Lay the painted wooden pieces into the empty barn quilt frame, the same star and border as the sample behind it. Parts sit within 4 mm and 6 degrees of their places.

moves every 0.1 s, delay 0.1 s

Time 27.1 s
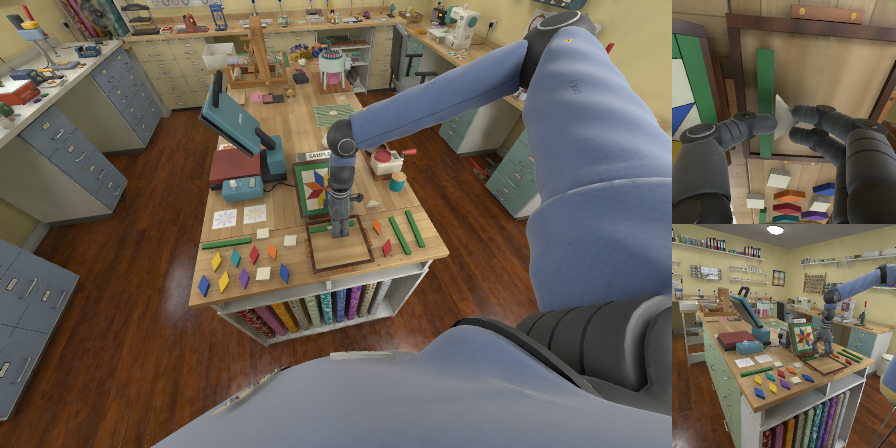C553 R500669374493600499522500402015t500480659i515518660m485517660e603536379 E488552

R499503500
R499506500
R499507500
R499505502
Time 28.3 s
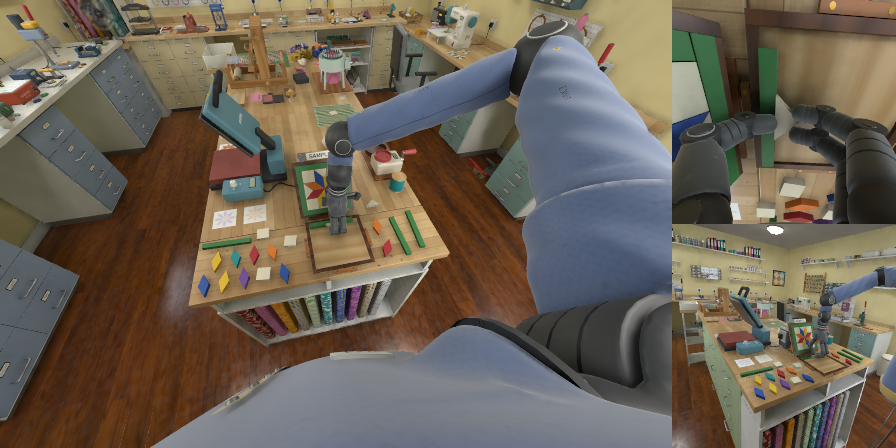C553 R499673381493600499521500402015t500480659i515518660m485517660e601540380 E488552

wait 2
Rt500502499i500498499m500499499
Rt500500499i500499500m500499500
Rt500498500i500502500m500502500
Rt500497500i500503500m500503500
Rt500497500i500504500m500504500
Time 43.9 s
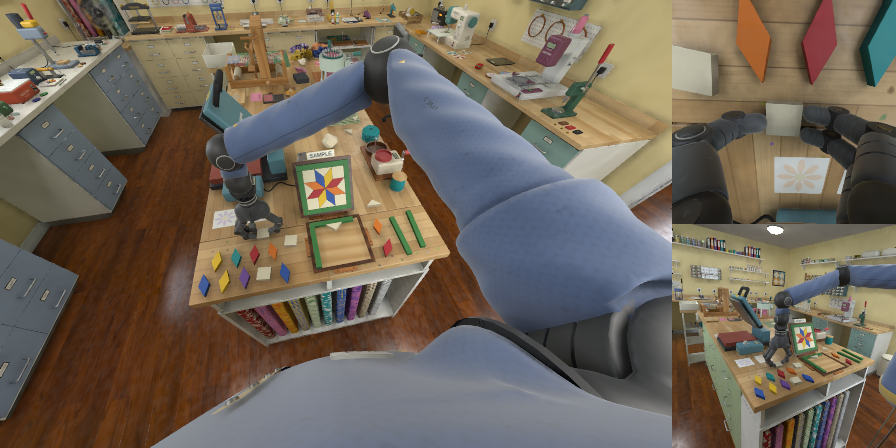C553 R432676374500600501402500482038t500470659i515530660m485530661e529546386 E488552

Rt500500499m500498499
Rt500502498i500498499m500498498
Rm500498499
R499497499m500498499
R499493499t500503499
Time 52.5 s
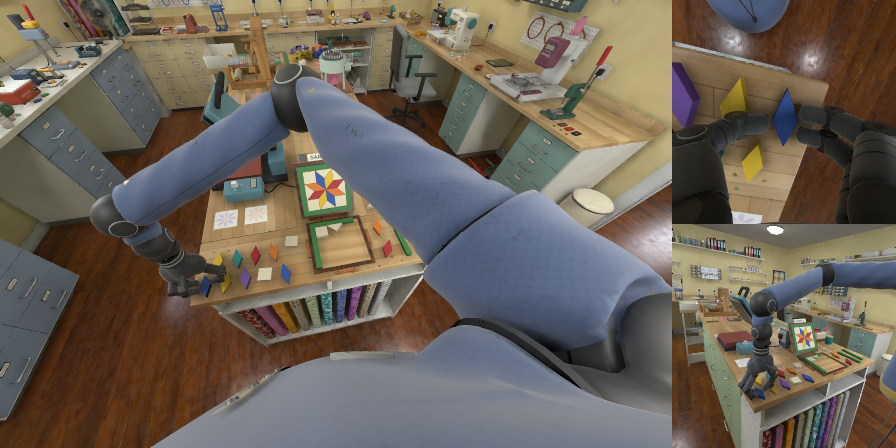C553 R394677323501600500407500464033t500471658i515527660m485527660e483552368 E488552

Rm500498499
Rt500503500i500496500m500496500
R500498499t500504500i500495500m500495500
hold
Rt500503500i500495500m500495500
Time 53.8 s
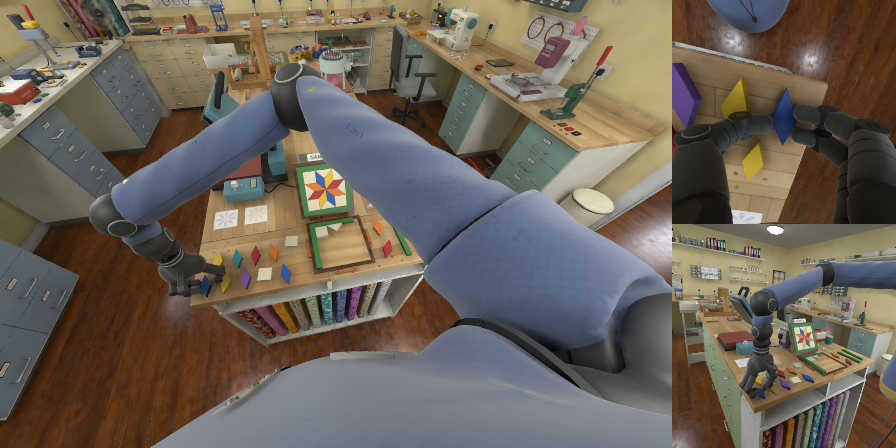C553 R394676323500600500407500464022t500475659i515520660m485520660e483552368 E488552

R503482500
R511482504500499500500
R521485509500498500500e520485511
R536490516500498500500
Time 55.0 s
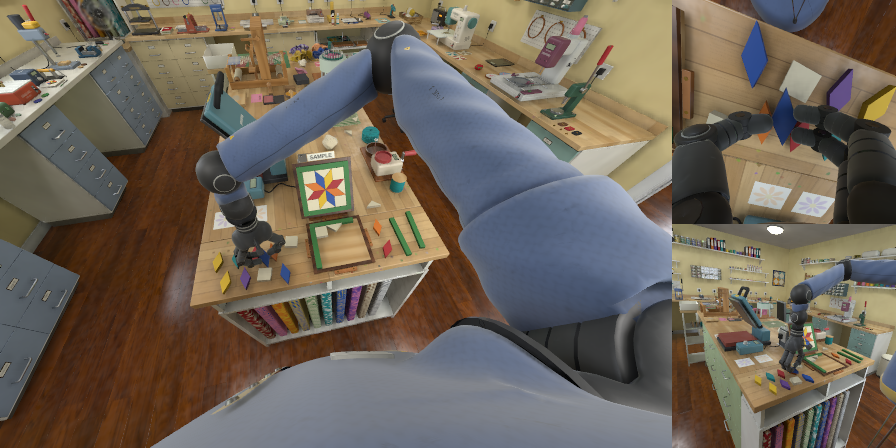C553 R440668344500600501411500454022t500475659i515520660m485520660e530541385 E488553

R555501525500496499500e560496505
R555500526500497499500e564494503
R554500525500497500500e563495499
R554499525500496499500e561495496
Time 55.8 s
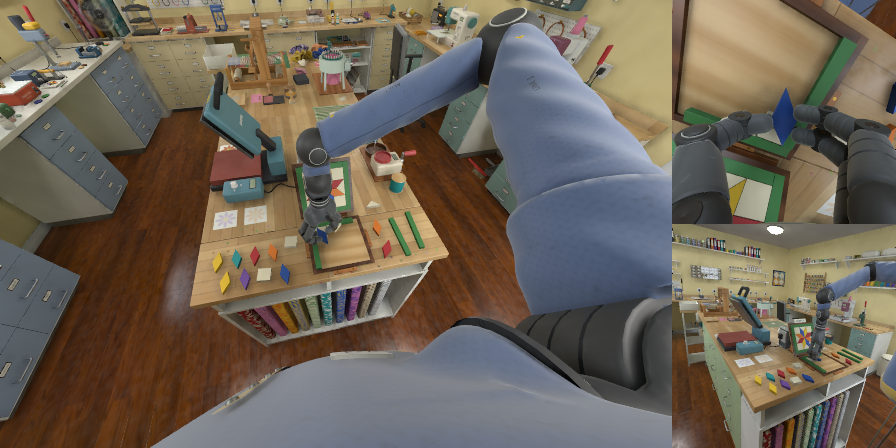C553 R491669368500600500417500444022t500475659i515520660m485520660e583536385 E488552

R519499508e522500495
R508498504
hold
hold
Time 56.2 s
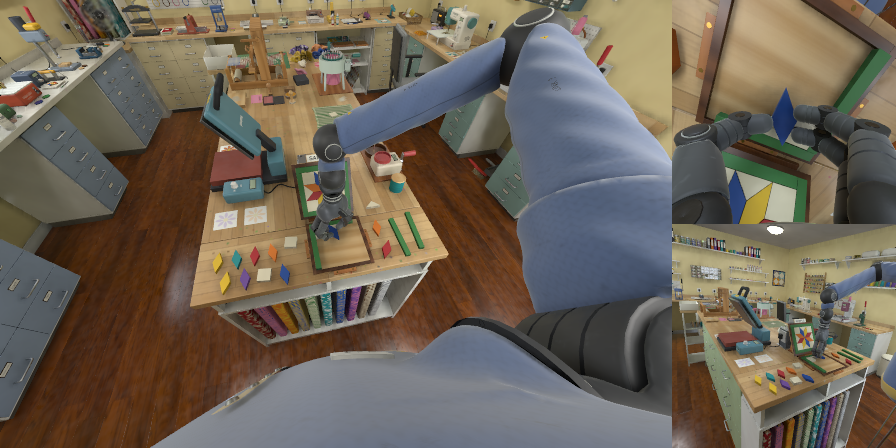C553 R498670372500600500418500443022t500475659i515520660m485520660e593536382 E488552

hold
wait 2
R498499499
R497499499500499500500
hold
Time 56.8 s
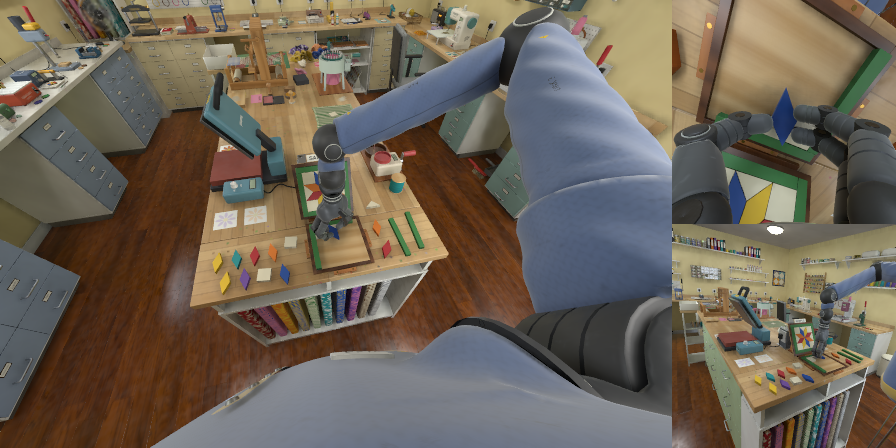C553 R498670372500600500418500443022t500475659i515520660m485520660e593536382 E488552

R499498498
hold
hold
R499501499
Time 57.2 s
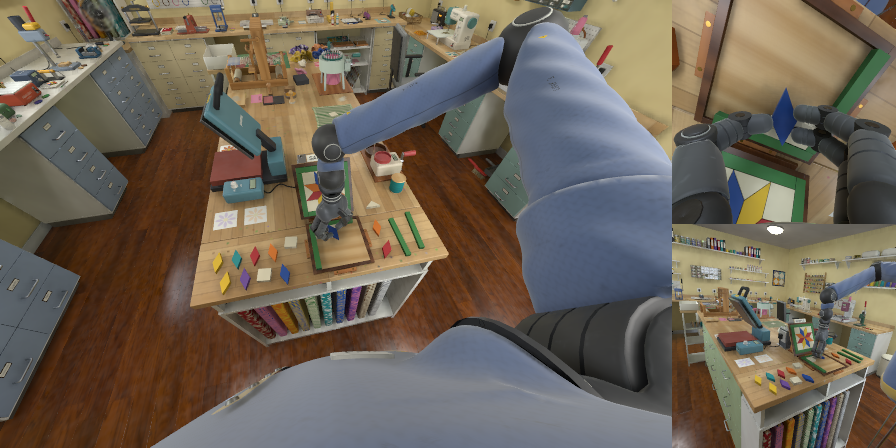C553 R498670372500600500418500443022t500475659i515520660m485520660e593536382 E488552

R499504500
R499506500
R499507500
R498506500
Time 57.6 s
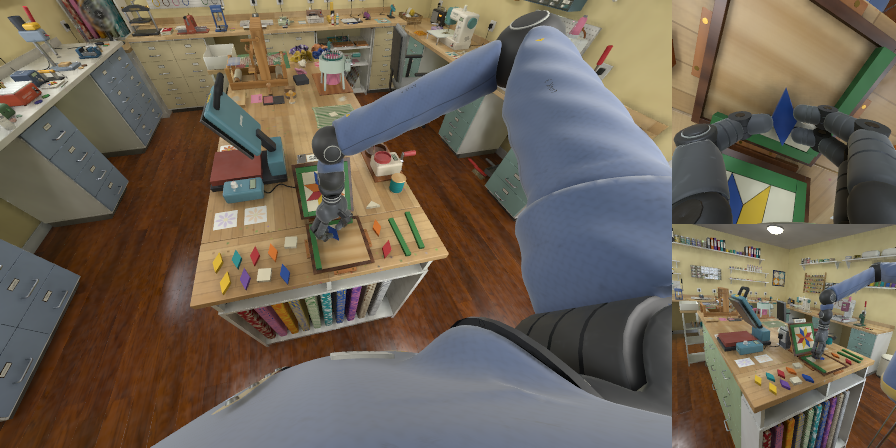C553 R498672372500600500418500443022t500475659i515520660m485520660e592537383 E488552

R497504501t500504498i500499500
R497503502
R497502502
hold
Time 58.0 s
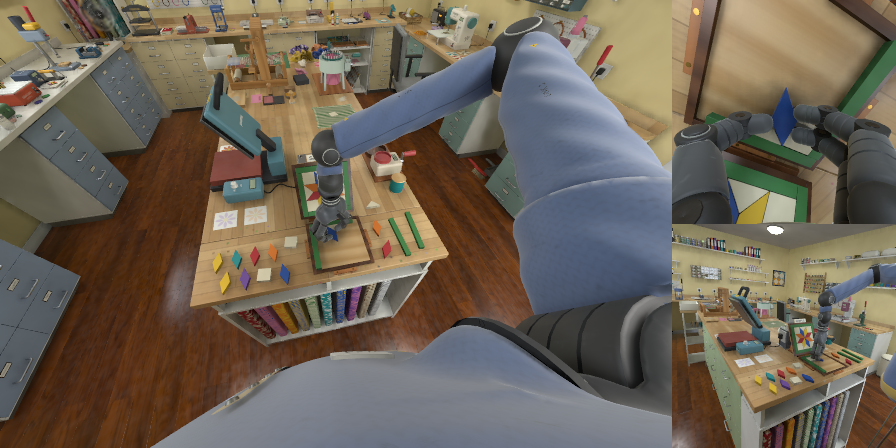C553 R497674373500600500418500443022t500475659i515520660m485520660e591539383 E488552

R499500500
Rt500503498m500497498
hold
hold
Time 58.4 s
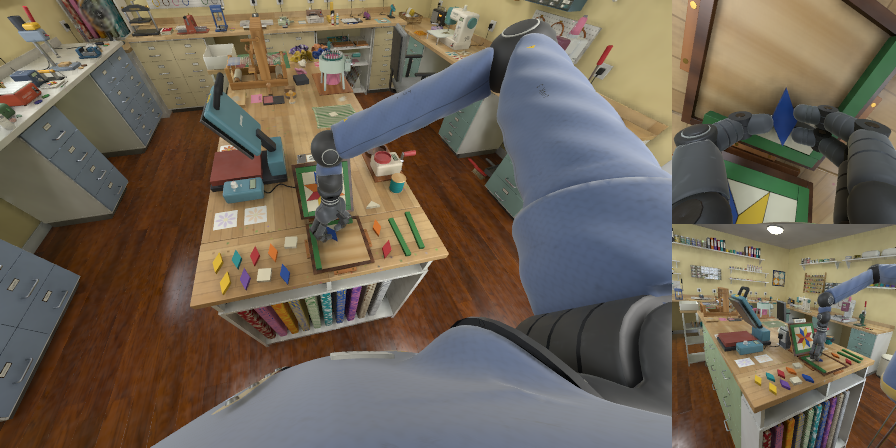C553 R497675374500600500418500443022t500476659i515520660m485520661e591540383 E488552

R499498498t500501500i500499500m500498500
Rt500500501i500499500m500500501
R499498499t500498500i500502500m500501500
R499498499t500497500i500503500m500503500
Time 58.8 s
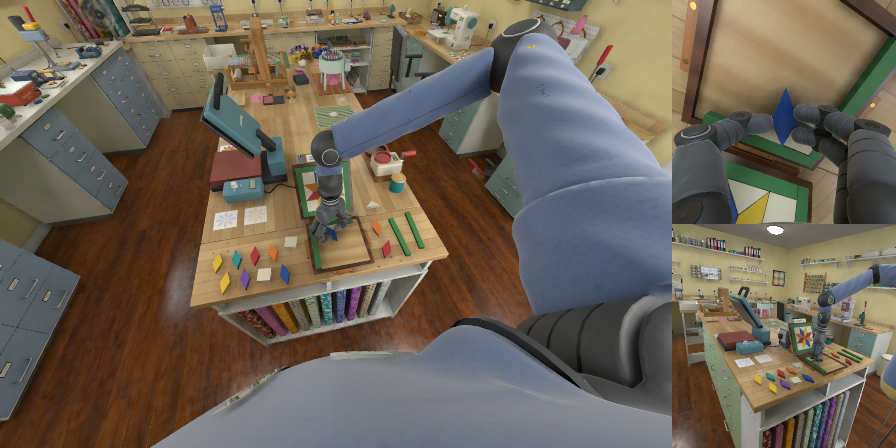C553 R497675373500600500418500443022t500475659i515520661m485520661e591540383 E488552

R499497499i500505500m500505500
R499495499t500499500m500504500
R499491498
R498487497500501500500t500501500i500501499
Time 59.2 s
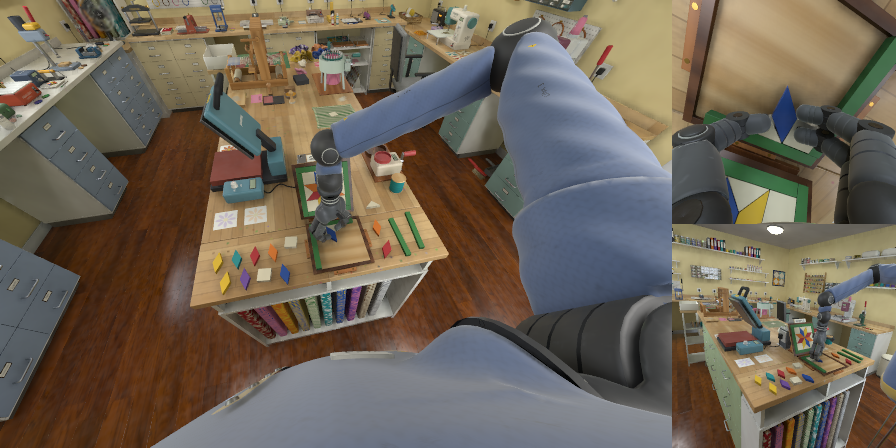C553 R497674374500600500418500443029t500473659i515524661m485524661e591539383 E488552

R490487494500502500500m500500499e493492501
R479489489500504500500e482494504
R466493481500506500500e468500507
R455497474500507500500e454505508
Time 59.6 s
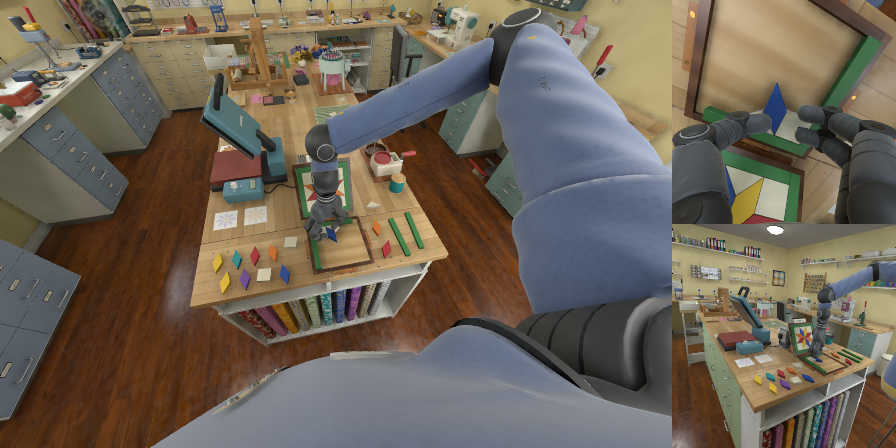C553 R492669371500600500416500445029t500474659i515525660m485525660e587536384 E488552

R449499471500508500500e447507508
R447500470500509500500e443509506
R447499470500509500500e444510504
R447500469500509500500e443512501
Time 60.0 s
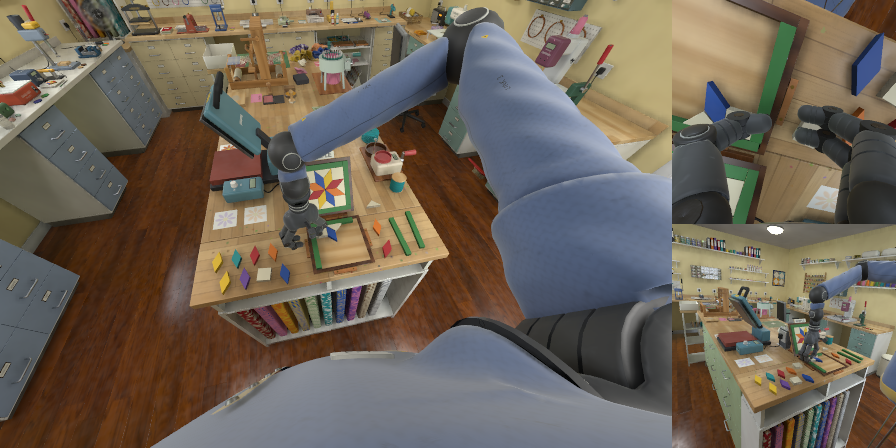C553 R471668360500600500410500456028t500474659i515525660m485525660e564537387 E488552

R447500469500509501500e444511498
R446500469500509501500e445511496
R447500469500509500500e444511493
R446500469500509500500e445511491
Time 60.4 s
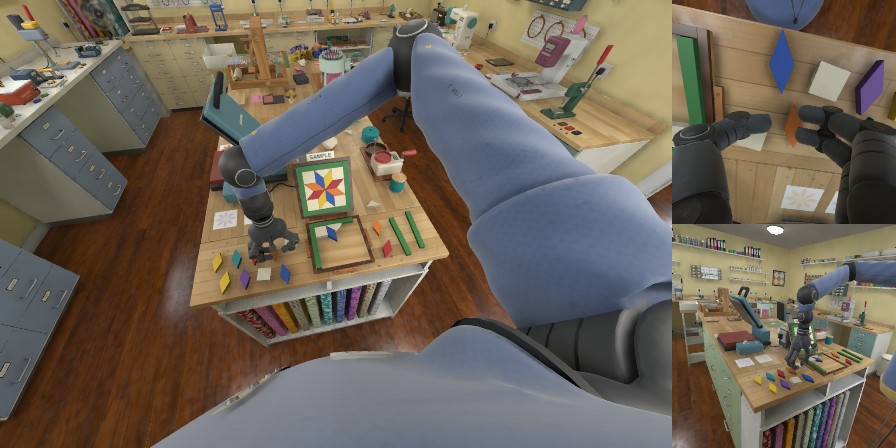C553 R448669347500600500405500469028t500474659i515525660m485525660e537541387 E488552

R446500470500509501500e447510488
R447500471501509501500e447507485
R452501472501508501500e445491480
R457500475500507501500e452487480
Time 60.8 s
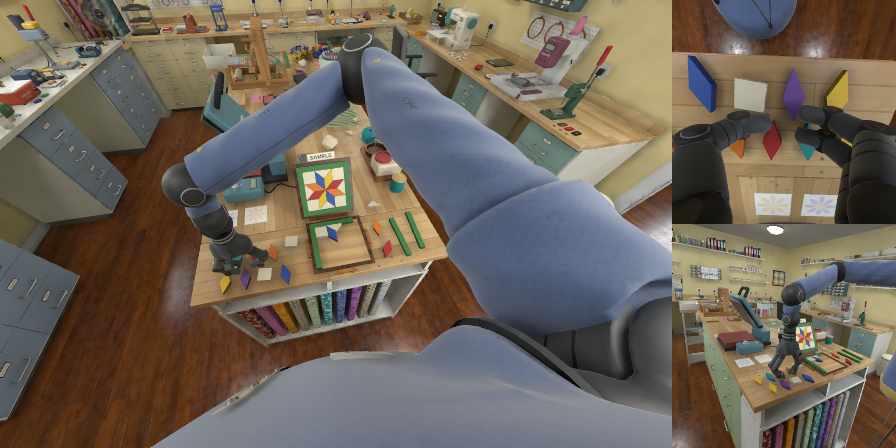C553 R424669334500600500401500483028t500474659i515525660m485525660e512545381 E488552

R469499482500505501500
R482500488500503501500
R493499495
hold
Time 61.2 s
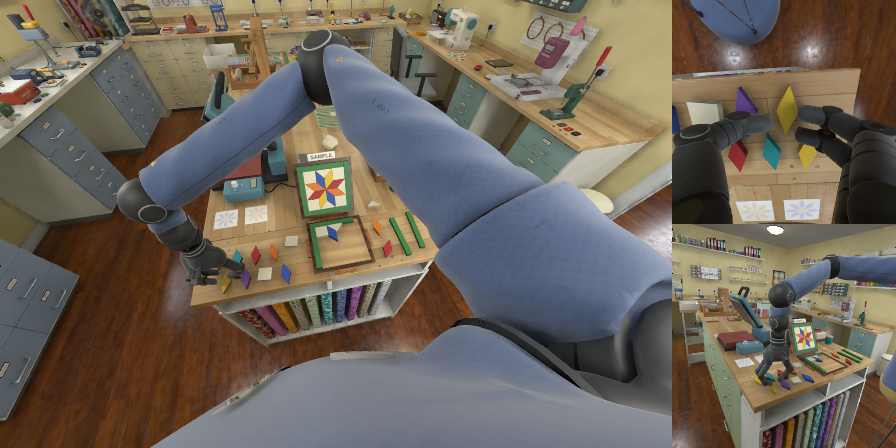C553 R410670326500600501400500491028t500474659i515525660m485525660e496542375 E488552

hold
R500498499
R499499499
R500504500
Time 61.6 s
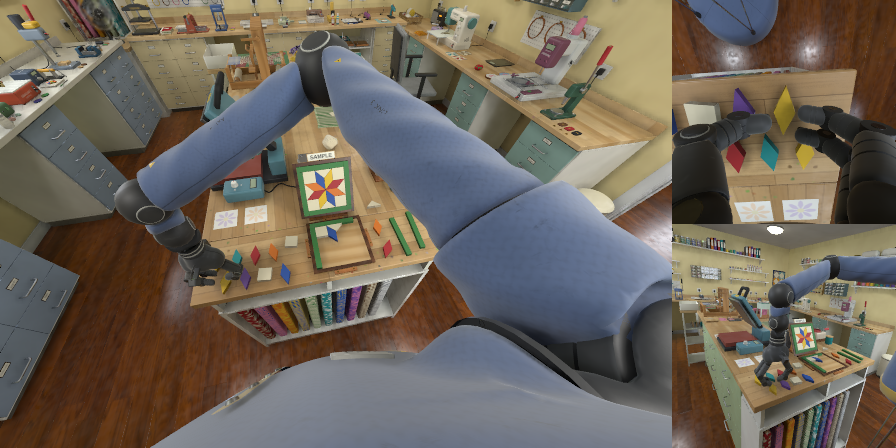C553 R410669326500600500400500492028t500474659i515525660m485525660e496542374 E488552

R500509500
R500512501
R500514501
R500512500
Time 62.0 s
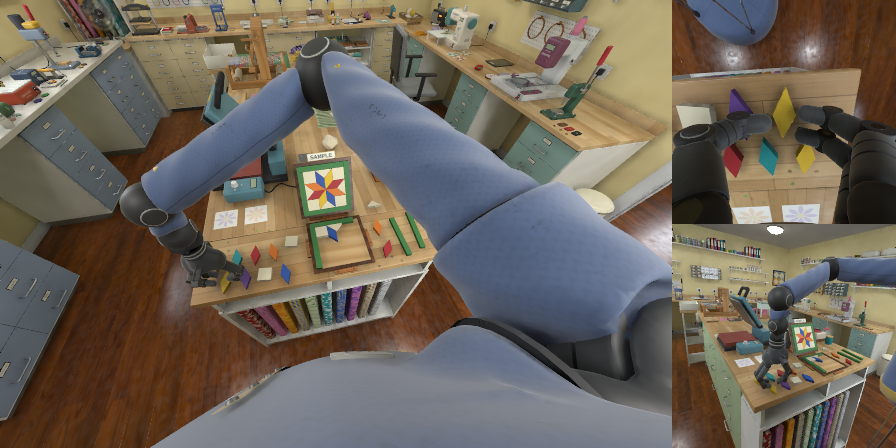C553 R410673326500600500400500491028t500474659i515525660m485525660e496545375 E488552

R500507499
hold
hold
hold
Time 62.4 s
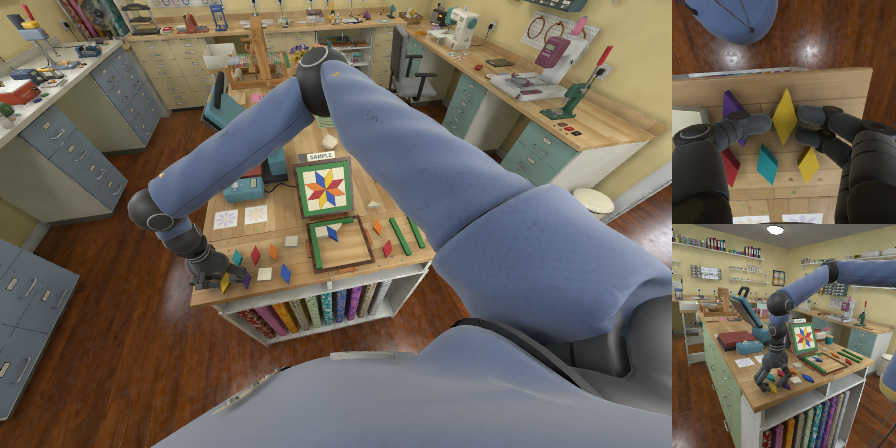C553 R410677327500600500400500491028t500474659i515525660m485525660e495548374 E488552

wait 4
R500500499t500505500i500495500m500495500
hold
hold
Rt500498500i500500501m500499500
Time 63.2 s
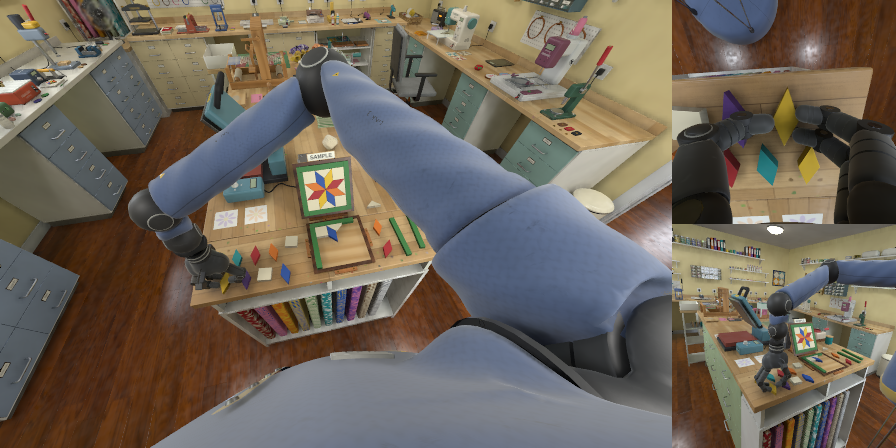C553 R410677327500600500400500491023t500477659i515522660m485522660e495548374 E488552

Rt500500498i500499499m500499499
Rt500502498i500498499m500498499
Ri500497499m500497499
Rt500503499
hold
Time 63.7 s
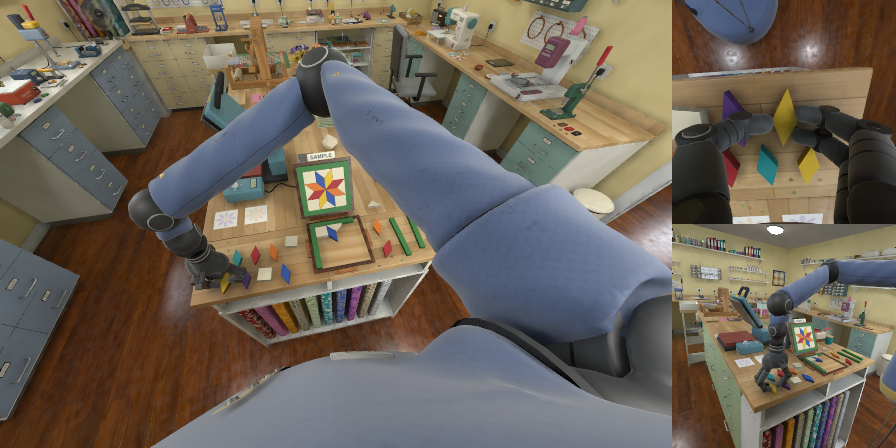C553 R410677327500600500400500491022t500476658i515522660m485521660e495548374 E488552

hold
R500497499
R500494499
R501489500
R501483500e502487500
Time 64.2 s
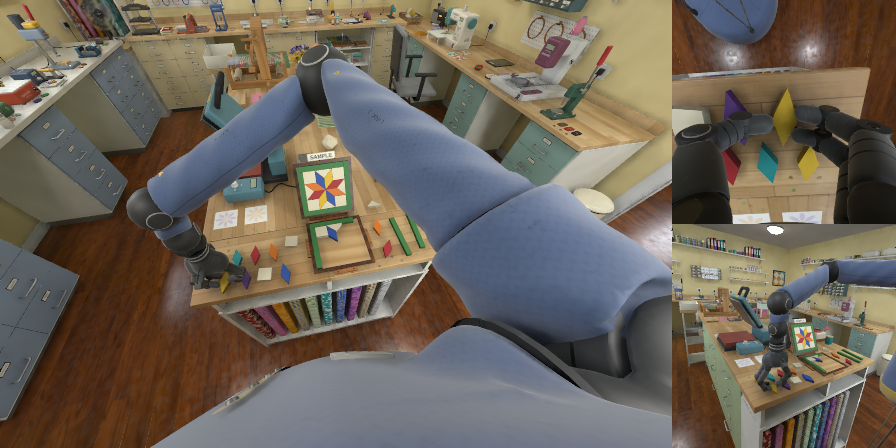C553 R410676327499600500400499491022t500476658i515522660m485521660e496547375 E488552

R507482503
R518484508500501499500
R532489515500502499500
R546495522500504500500
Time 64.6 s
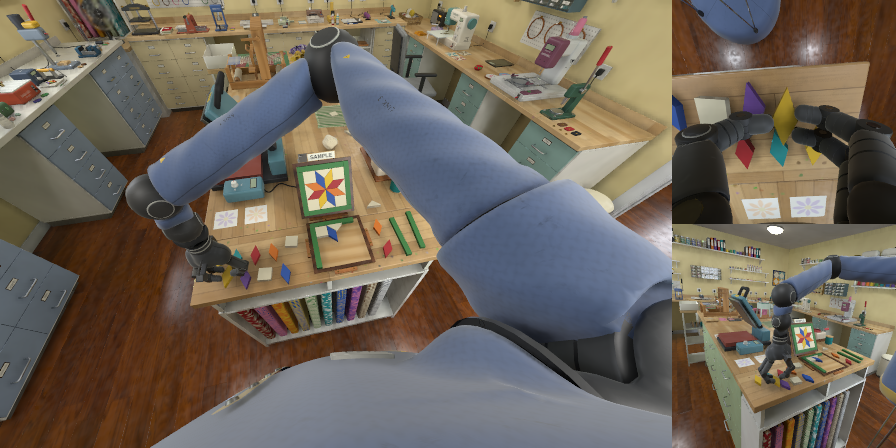C553 R415668330500600501400500493022t500476658i515522660m485521660e500541376 E488552

R554498527500505500500e558495520
R556499528500504500500e560494517
R557500528500504499500e560496514
R555500527499505499500e561497511
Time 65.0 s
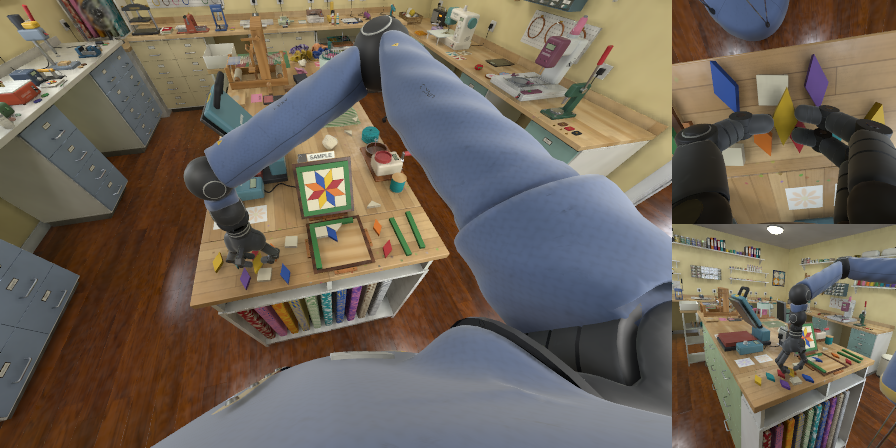C553 R439668341499600501400499499022t500476658i515522660m485521660e523538384 E488552

R555499528499505499500e563496508
R556500528500504499500e565498505
R556500528500504499500e566498502
R556500528500505499500e564498498
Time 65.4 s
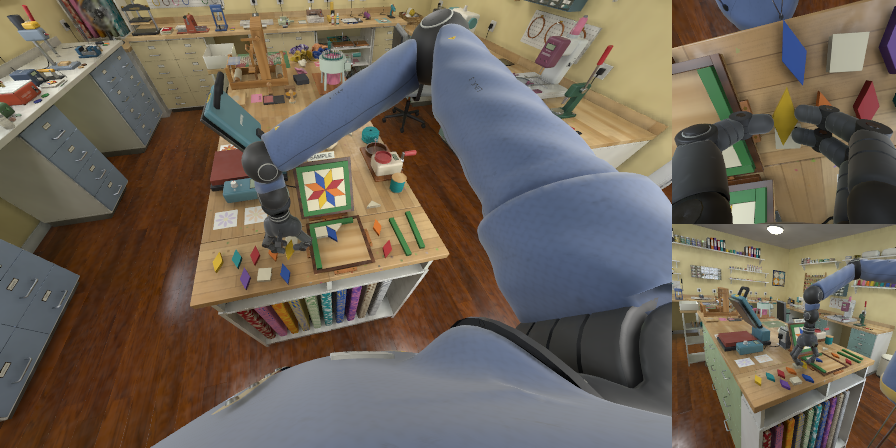C553 R464668354499600500400499506022t500476658i515522660m485521660e552537387 E488552

R556500528500505499500e565497495
R556500528500504499500e565497492
R553499527501504499500e560497489
R549500525501504499500e555498487
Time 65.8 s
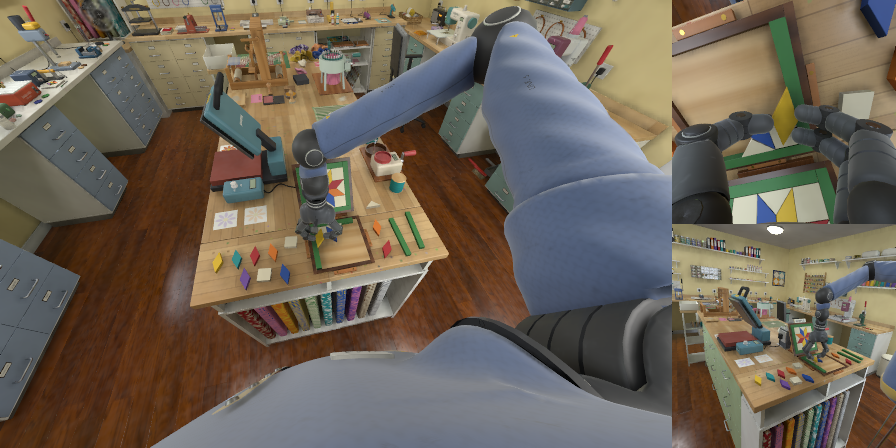C553 R489669367500600500401500513022t500476658i515522660m485521660e580536385 E488552

R540500520500504499500e545499488
R527498514
R513499506500501499500
R504499502
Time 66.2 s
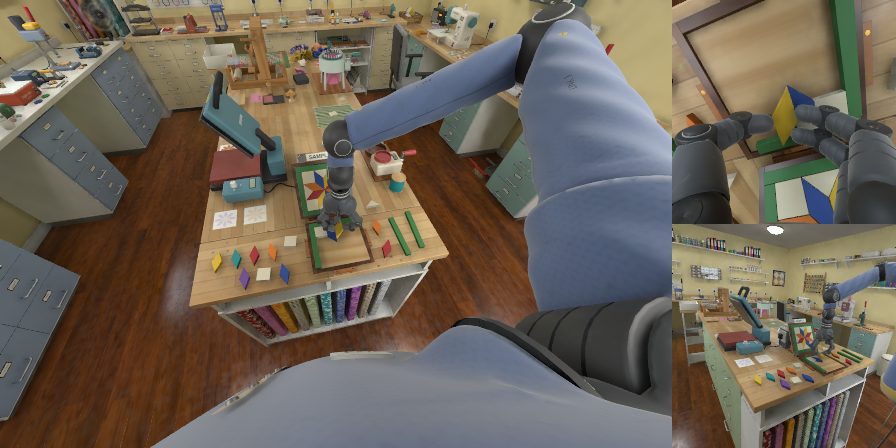C553 R504669375500600500402500517022t500476658i515522660m485521660e599534380 E488552

hold
hold
hold
R500501498
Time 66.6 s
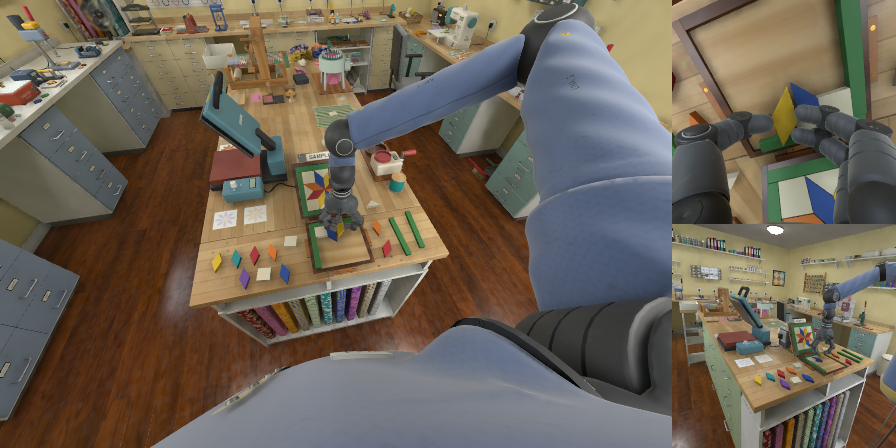C553 R505669375500600500402500518022t500476658i515522660m485521660e601534380 E488552

R499504498501500500500
R499506499
R499507499
R499507499
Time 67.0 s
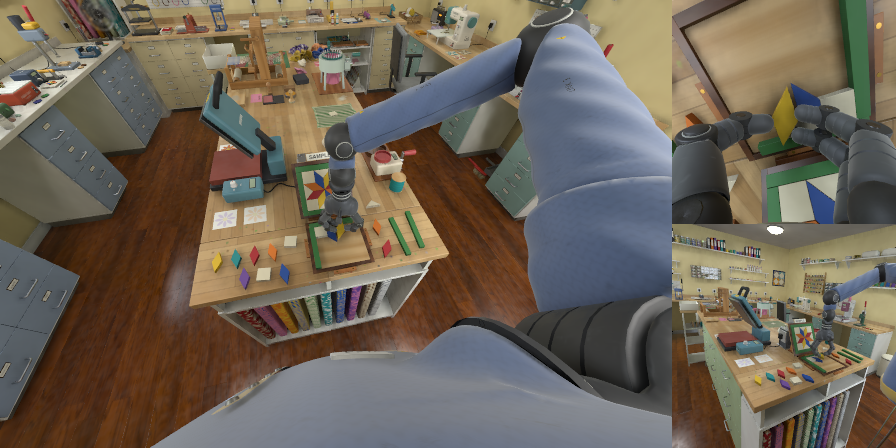C553 R505671375500600500402500518022t500476658i515522660m485521660e600536380 E488552

R499505499500501501500
R498502499
R498501499
hold
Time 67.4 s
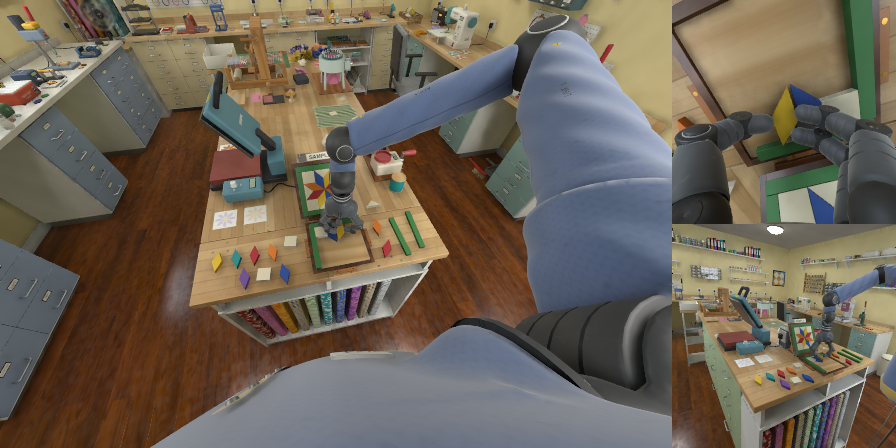C553 R505673375499600500402499518022t500476658i515522660m485521660e600538380 E488552

R499500499
hold
hold
hold
R499498499t500502499i500499499m500499499
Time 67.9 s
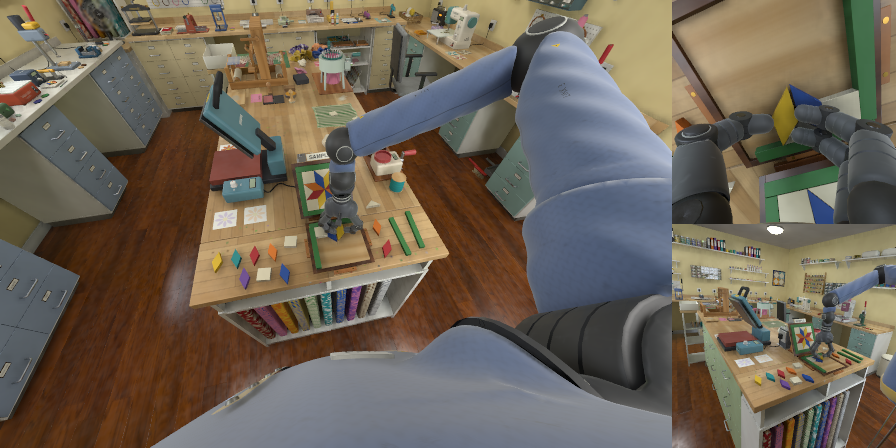C553 R505674375499600500402499518022t500476658i515522660m485521660e600538380 E488552

Rt500501500i500499500m500499500
R499498499t500498500i500502500m500502500
Rt500497500i500503500m500503500
R500497499t500496500i500504500m500504500
R499494499t500498500
R498490498500499500500m500502500
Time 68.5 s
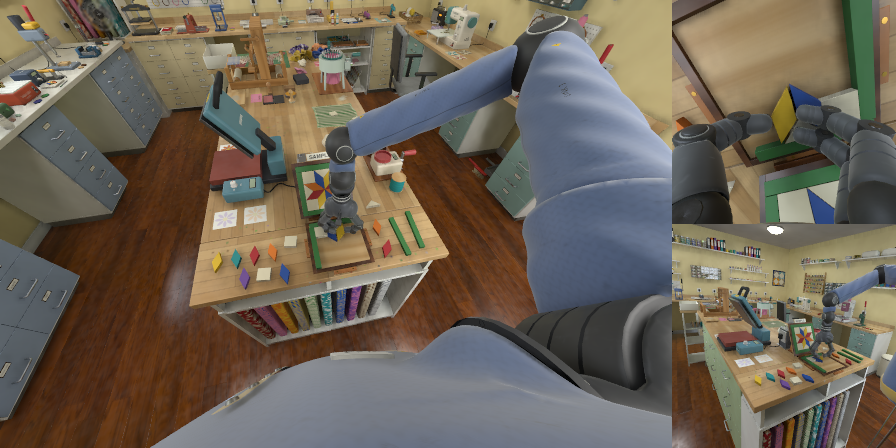C553 R505674375499600500402499518027t500474658i515524660m485523660e601538380 E488552

R496487497e499490499
R487487494500497499500m500501500
R474489490500493499500
R458494485500489500500
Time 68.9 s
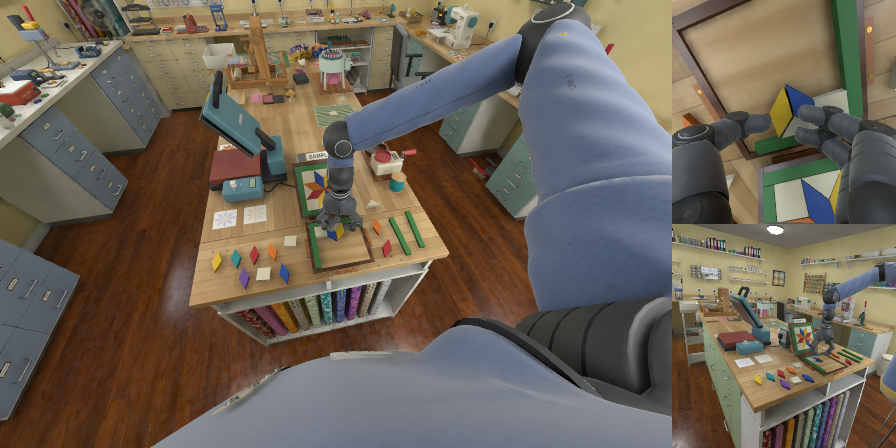C553 R502669374499600500401499516030t500473658i515525660m485525660e597534381 E488552

R447499481500486500500e446501513
R442500479500485499500e436501512
R439500477500484500500e437503509
R440501477500484500500e437505505
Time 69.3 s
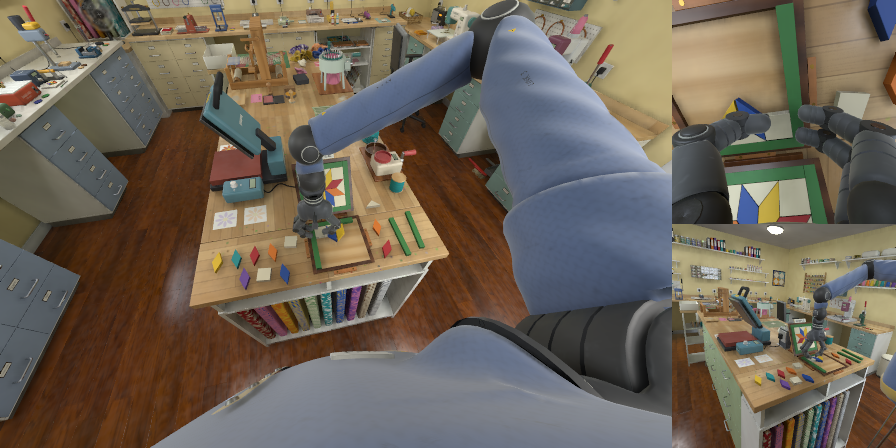C553 R481668367500600500400500496030t500473658i515526660m485525660e574534386 E488552

R441500478500484500500e438504502
R444501479500485501500e444505499
R450501481500487501500e451504497
R464500486500490501500
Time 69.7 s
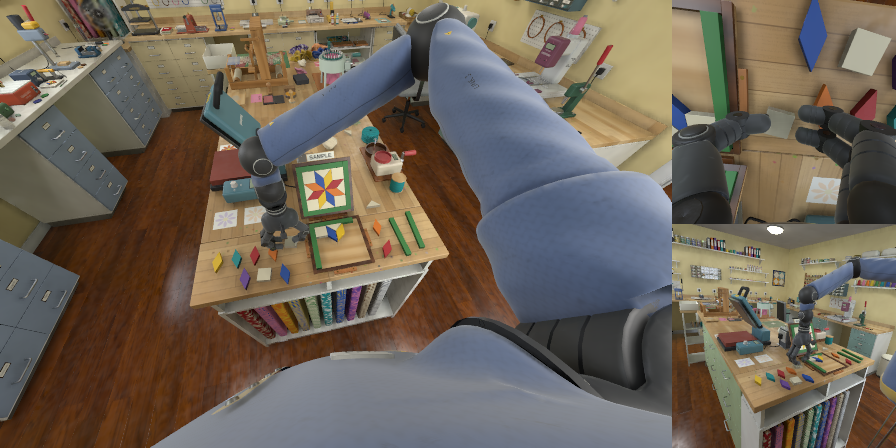C553 R458669359501600500403501475030t500473658i515526660m485525660e546535387 E488552

R477499491501494501500
R490499496
R497499498500499500500
hold
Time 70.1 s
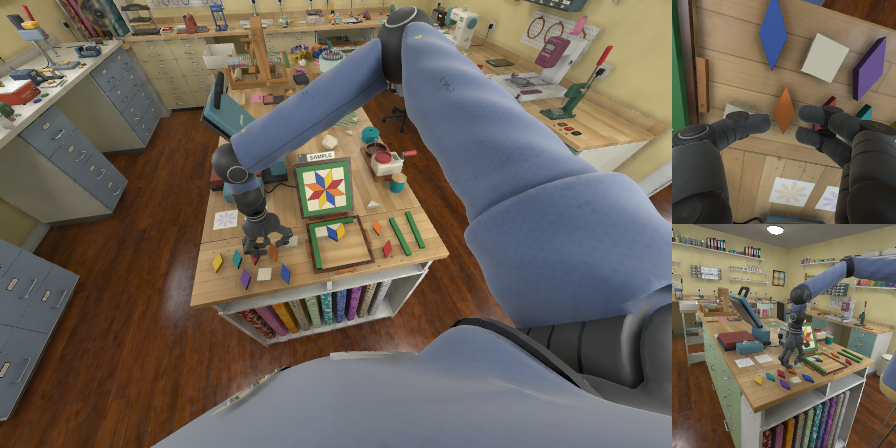C553 R445670354500600500407500462030t500473658i515526660m485526660e535536386 E488552

hold
R499504499
R499509500
R499513501
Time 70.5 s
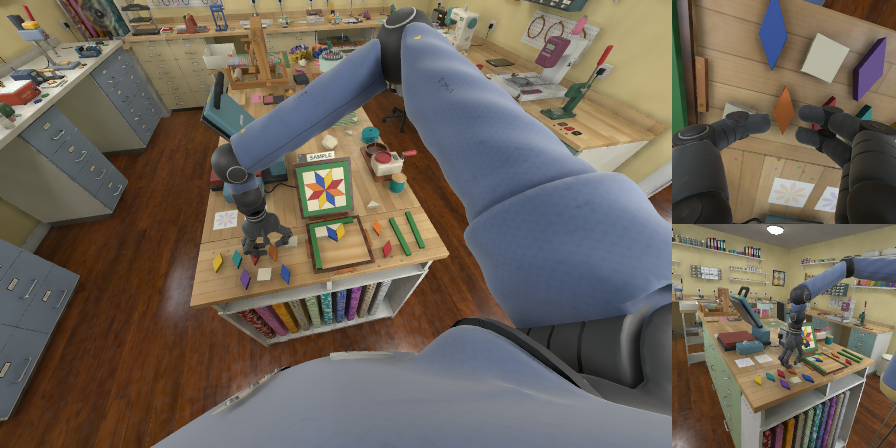C553 R444671354500600500408500462030t500473658i515526660m485526660e534537386 E488552

R499514501501501501500
R500511500
R500506499
R499502498500500500500
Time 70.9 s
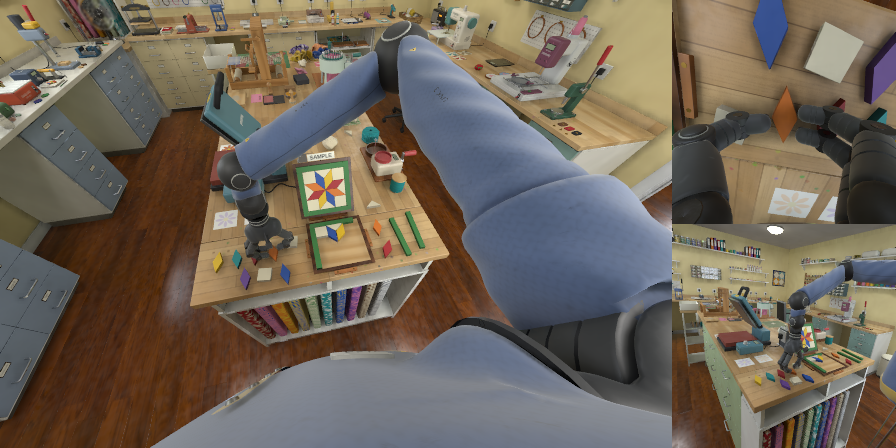C553 R444676355500600501407500463030t500473658i515526660m485526660e534541386 E488552

hold
hold
hold
Rt500505500i500495500m500495500
hold
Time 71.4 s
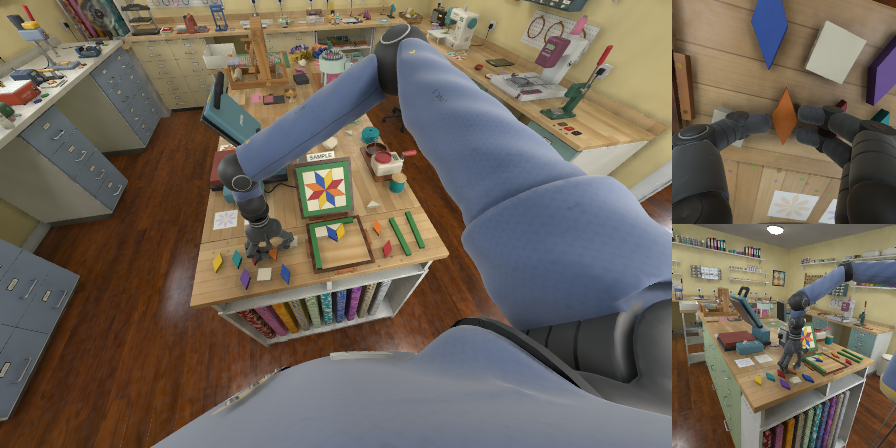C553 R444677355500600501407500463030t500473658i515526660m485526660e534542386 E488552

Rt500505500i500495500m500495500
Rt500503500i500494500m500495500
Rt500499500i500499499m500499500
Rt500501498i500497498m500498498
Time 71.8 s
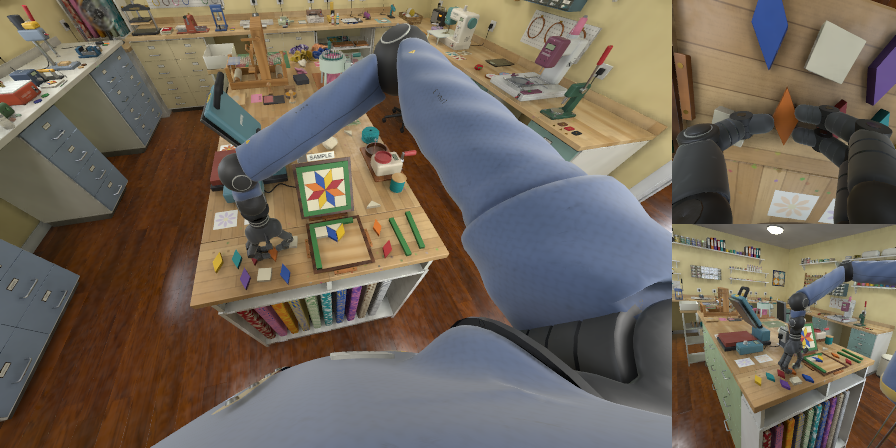C553 R444677355500600501407500463022t500476659i515521661m485521661e534542386 E488552

hold
Rt500504498i500497499m500497499
R499497499
R499494499
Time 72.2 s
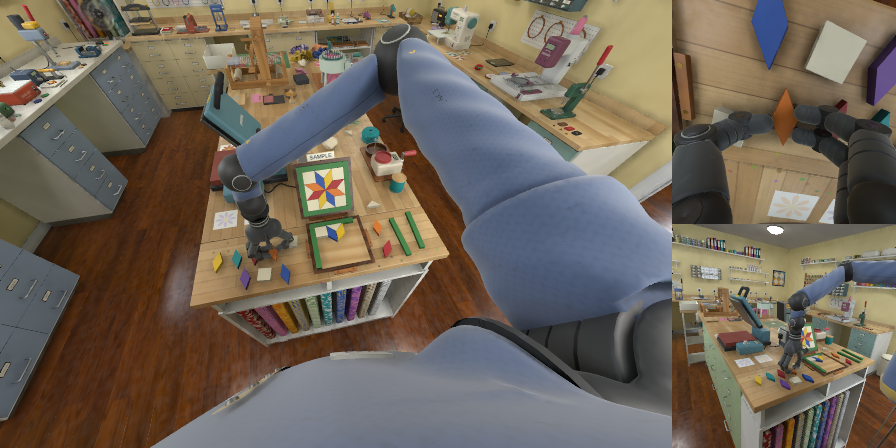C553 R444677355500600501407500463022t500476658i515521660m485520660e534542386 E488552

R500489499
R501483499500499500500
R508481501500495500500
R519484503500489499500
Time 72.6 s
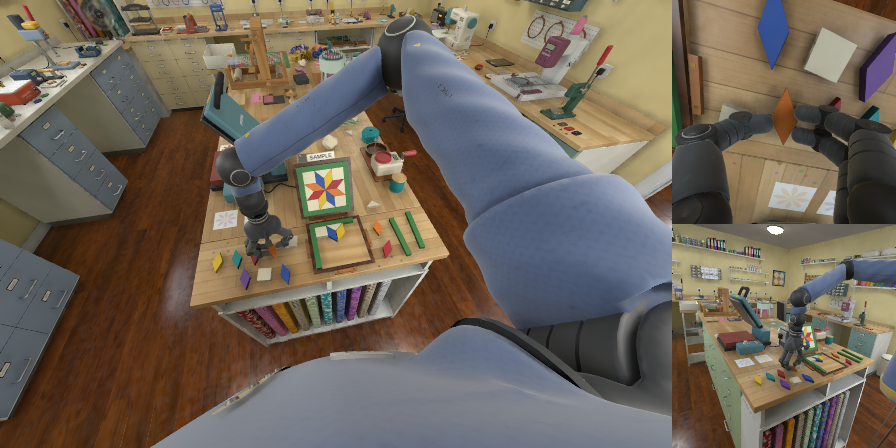C553 R445672355499600501408500461022t500476658i515521661m485521660e535539386 E488552

R534490506500480499500e532484502
R548495510500472500500e547485502
R558498511500467500500e555485500
R561501511499464499500e557487498
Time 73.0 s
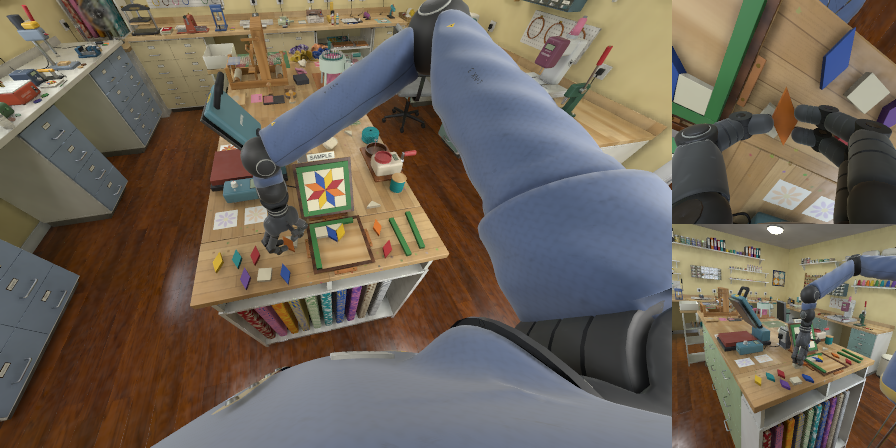C553 R462669359499600501427500432022t500476658i515521661m485521660e550532387 E488552

R558501511499465499500e556490496
R555501511500468499500e554491494
R544500508500474499500e545493494
R529500505500482499500e530496495
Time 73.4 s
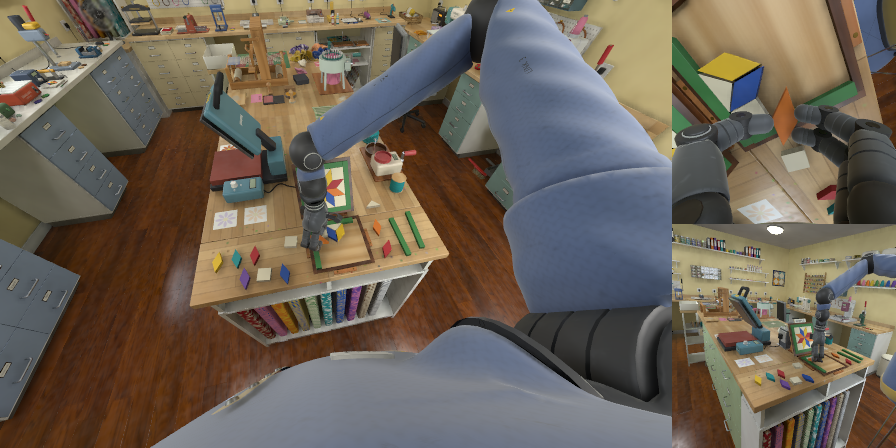C553 R487669364500600500469500405022t500476658i515521661m485521660e574526385 E488552

R515499503500490499500e516498497
Re507500499
R500499499
hold
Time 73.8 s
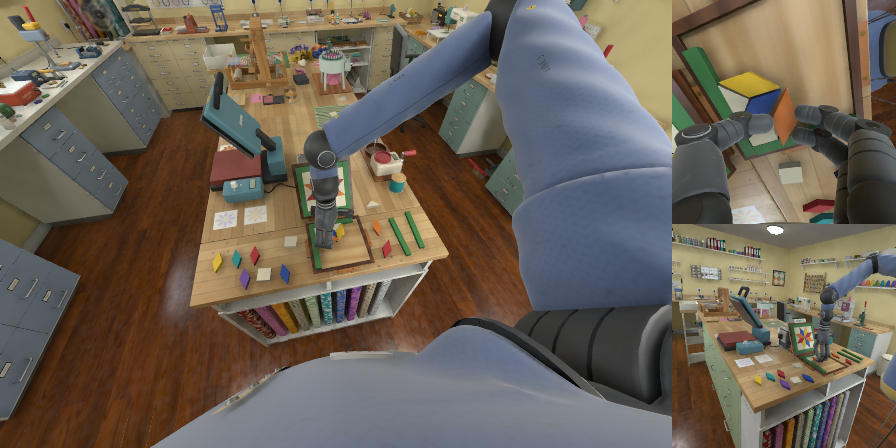C553 R493670365500600500482500402022t500476658i515521661m485521660e581525383 E488552

hold
R499501499
R499504499
R499506499501501501500
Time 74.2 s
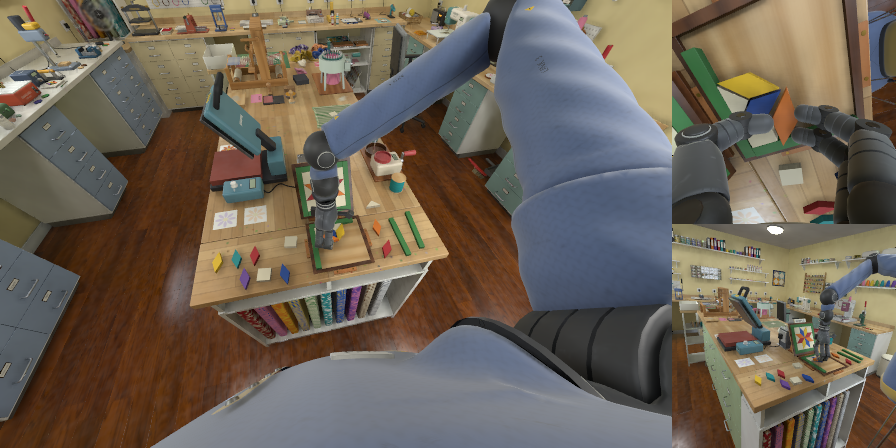C553 R494670365500600500482500402022t500476658i515521661m485521660e581525383 E488552

R499507500
R499506501
R498504502
R497502503
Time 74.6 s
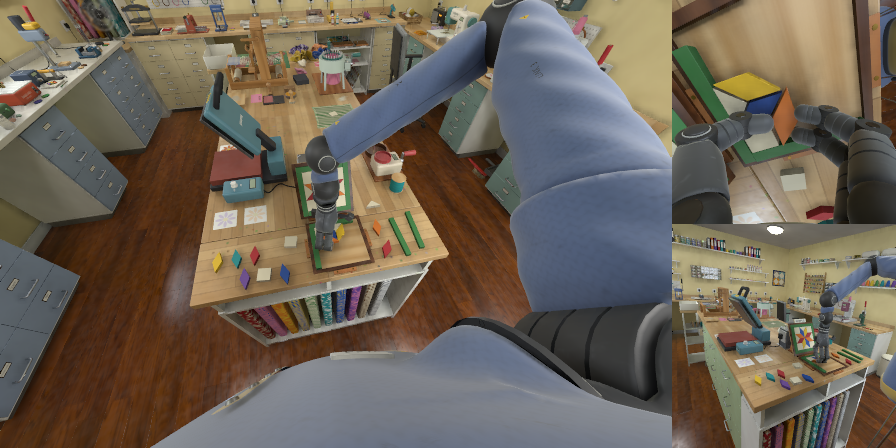C553 R493674366499600501481500402022t500476658i515521661m485521660e581528384 E488552

R497501504
R498501502
hold
R499499499
